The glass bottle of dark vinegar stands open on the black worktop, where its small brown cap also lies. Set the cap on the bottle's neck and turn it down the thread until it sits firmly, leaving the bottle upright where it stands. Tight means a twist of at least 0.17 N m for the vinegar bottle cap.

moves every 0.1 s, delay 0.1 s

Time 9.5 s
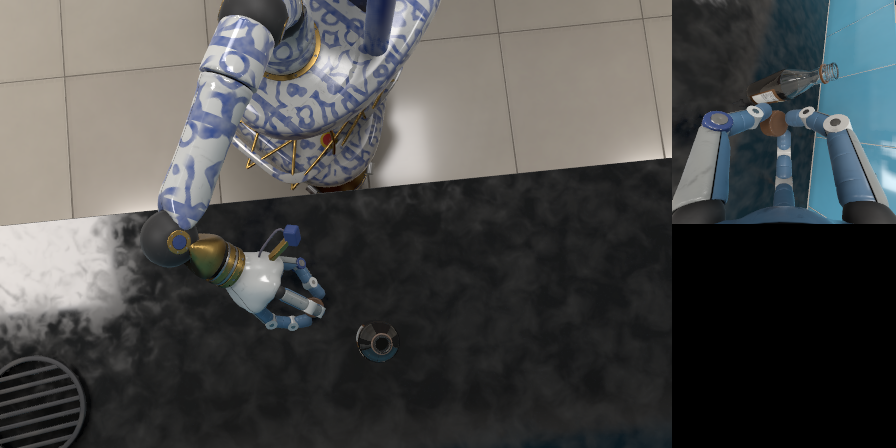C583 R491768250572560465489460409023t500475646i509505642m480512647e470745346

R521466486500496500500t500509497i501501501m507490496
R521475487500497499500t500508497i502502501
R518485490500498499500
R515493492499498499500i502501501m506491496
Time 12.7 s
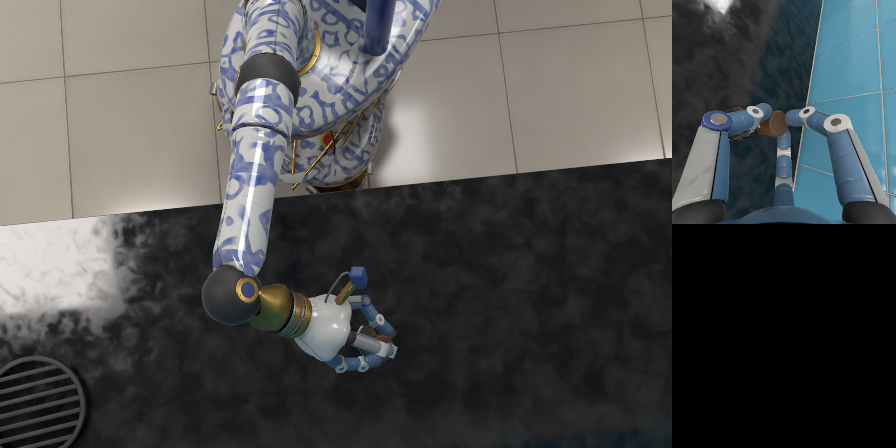C583 R514762238576558471494462408023t500476646i509505642m479512647e475755331

R500503500i495497498e504500501
R500501500i497498498e502500500
Rt500509497i503502502m507489496
Rt500508497i505503503m505489496
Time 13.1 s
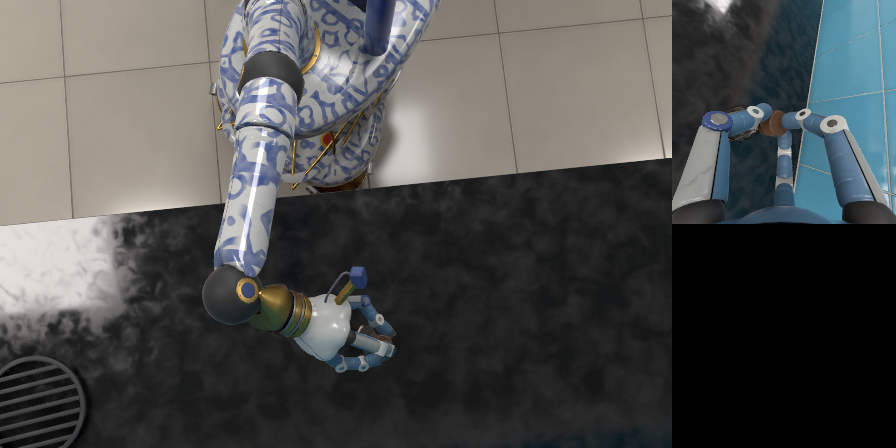C583 R514762238576558471494462408020t500476646i505503640m481512647e476755331

Rt500507497i506504503m504490497
R500501500t500516493i495497496m514485491
R500503500t500527486i480489485m528478479
Rt500533480i474485476m535474469
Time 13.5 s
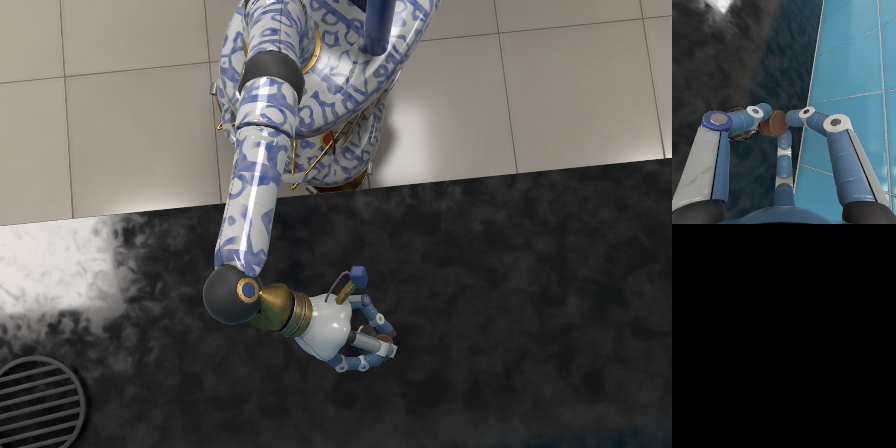C583 R514763238576558471494462408017t500477646i504502638m482513646e476755332

Ri481489483m534472470
hold
Rt500530482i483489485m533471470
hold
